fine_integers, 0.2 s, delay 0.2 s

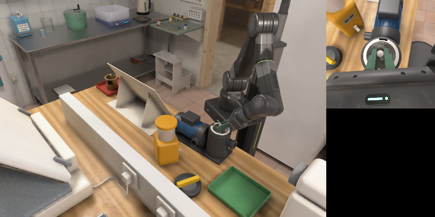R 363 329 162, 40 -52 -75, -79 -61 0, 15. Base. Camera 918 1028 854, -30 -76 -57, -93 37 0
36258,32926,16219,24091,-11802,9061,1472,0,0,0

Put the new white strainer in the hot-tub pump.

36185,32973,15176,24094,-11800,9062,0,-18,15,0
